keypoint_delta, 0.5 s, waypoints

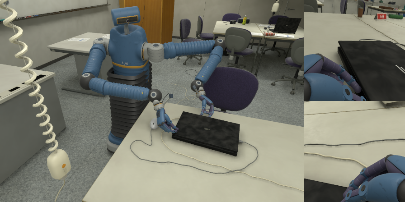R 148 735 920, 73 66 -16, -41 24 -88, 0, tips 15 32 144, 19 51 141, 1 33 80, -11 31 70. L 348 746 1075, -30 65 -70, -92 0 40, 19, tips 16 -16 144, 15 -66 142, 6 -34 81, -9 -31 70. Camera 1525, 1 51 86, 100 -1 0

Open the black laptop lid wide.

R503512501499501503499502503t502537493i503475487m505500493r501502492 L481494501535506488526492492t499501499i500499501m500500501r500500500
